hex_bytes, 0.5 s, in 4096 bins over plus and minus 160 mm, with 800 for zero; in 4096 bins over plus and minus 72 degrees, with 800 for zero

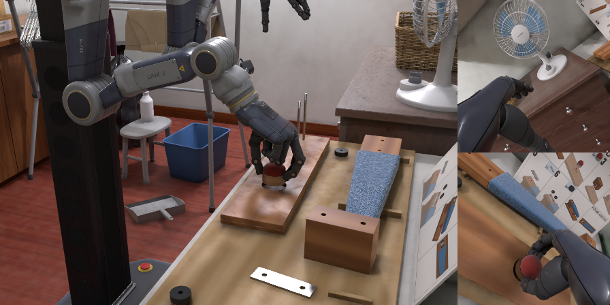R 83 416 899, 0 100 0, 94 0 -35, 39, tips 15 19 124, 24 73 125, 6 72 125, -10 42 57, -22 41 51. L 153 234 1476, 32 94 -12, -88 34 34, 96, tips 15 12 123, 21 -106 124, 4 -106 125, -13 -107 122, -28 -104 102. Base. Camera 477, 0 39 92, 100 1 0

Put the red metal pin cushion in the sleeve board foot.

7FC8058AB7FA8027FFC13800800800800800800800800800800800800800800800800800800800800800000800800800800800800800800800800800800800800800800800800
